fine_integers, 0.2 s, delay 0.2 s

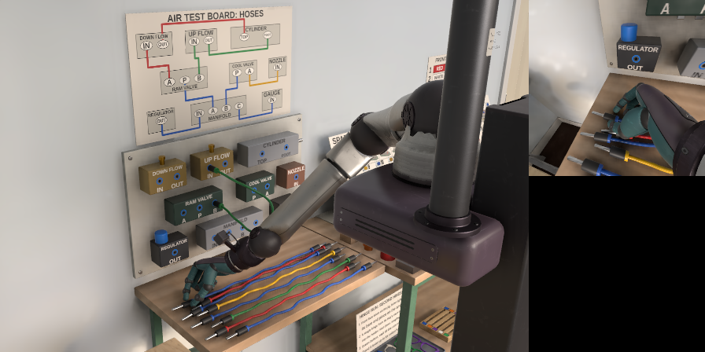R 558 187 867, 1 62 -79, 100 -3 -1, 8, tips 15 30 125, 15 64 125, 6 43 74, -10 40 66, -21 39 59. Base. Camera -405 790 1604, 71 -61 -35, -66 -75 0
55807,18717,86666,-18688,-18073,-6366,827,1530,3019,12472,1534,6350,12525,643,4340,7400,-978,4012,6589,-2150,3877,5932,0,0,0

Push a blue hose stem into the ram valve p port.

55751,18731,86292,-18690,-18079,-6368,828,1543,3024,12475,1514,6360,12526,637,4346,7416,-982,4009,6543,-2129,3871,5933,10,-1,-1
